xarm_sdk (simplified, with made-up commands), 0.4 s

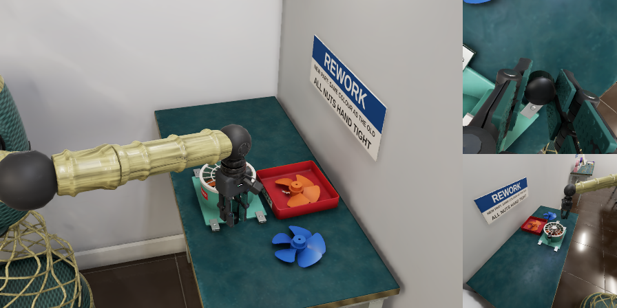R 690 -554 100, -1 -1 -100, -96 -27 1, 28. Camera 318 -1510 1025, 29 76 -58, 93 -36 0
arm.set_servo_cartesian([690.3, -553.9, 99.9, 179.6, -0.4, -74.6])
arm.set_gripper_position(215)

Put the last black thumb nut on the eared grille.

arm.set_servo_cartesian([722.0, -488.7, 134.0, 179.4, 0.0, -32.8])
arm.set_gripper_position(186)
